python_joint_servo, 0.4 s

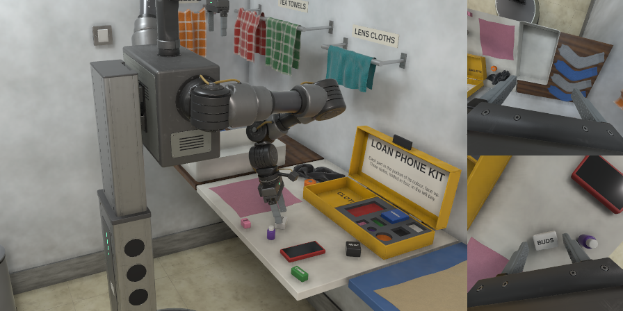R joints 88 -3 -131 126 -75 -30 81, 357 -150 824, 24 -19 -95, -64 -77 0, 68. L joints -7 147 17 100 -79 55 119, 398 454 1318, 0 0 -100, 0 100 0, 110. Torso joints 770. Base. Camera -403 -1389 1648, 39 83 -39, 90 -43 1
right.servo_j([1.528, -0.046, -2.295, 2.206, -1.317, -0.517, 1.416])
right.gripper.move(0.068)
left.servo_j([-0.131, 2.559, 0.296, 1.742, -1.382, 0.964, 2.070])
left.gripper.move(0.110)
torso.move(0.770)
base.move(0.000, 0.000, 0.000)

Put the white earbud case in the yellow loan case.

right.servo_j([1.500, -0.044, -2.325, 2.166, -1.286, -0.543, 1.379])
left.servo_j([-0.132, 2.560, 0.297, 1.742, -1.381, 0.965, 2.071])
